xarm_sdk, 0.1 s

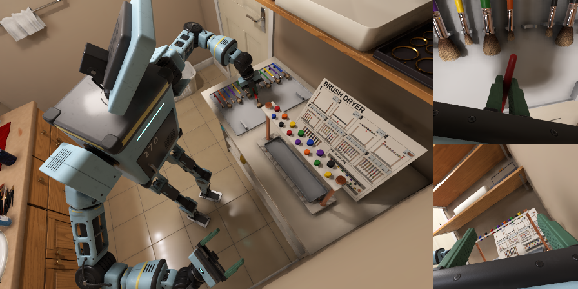R 506 -249 222, 51 73 45, 86 -41 -31, 99. L 312 527 72, 23 3 -97, 81 55 21, 11. Base. Camera 632 -273 906, -38 42 -82, 89 41 -20
right.set_servo_cartesian([505.7, -248.8, 222.2, -34.1, -56.9, -85.8])
right.set_gripper_position(769)
left.set_servo_cartesian([311.7, 527.2, 72.1, 167.8, 5.6, 122.8])
left.set_gripper_position(83)
base.move(0.0, 0.0, 0.0)

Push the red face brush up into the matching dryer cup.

right.set_servo_cartesian([506.0, -248.7, 221.7, -34.2, -56.9, -85.7])
left.set_servo_cartesian([342.1, 472.4, 76.8, 157.4, 2.6, 112.8])
left.set_gripper_position(0)
base.move(0.1, -0.1, 0.0)
